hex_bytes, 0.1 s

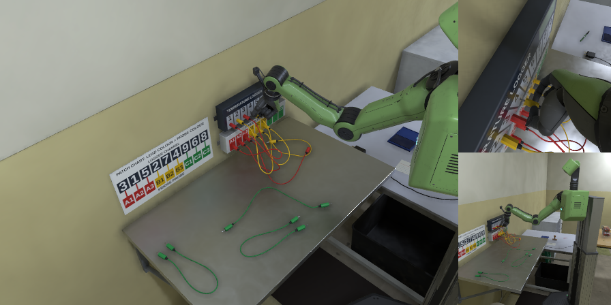R 30 858 1199, -64 77 -8, 57 54 62, 2, tips 19 35 106, 21 57 108, 6 45 62, -10 43 55. Base. Camera 1030, -5 65 76, 100 8 0

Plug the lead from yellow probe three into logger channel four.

800800800800800800FFF80381B7E58077DF7E0800800800800800800800800800
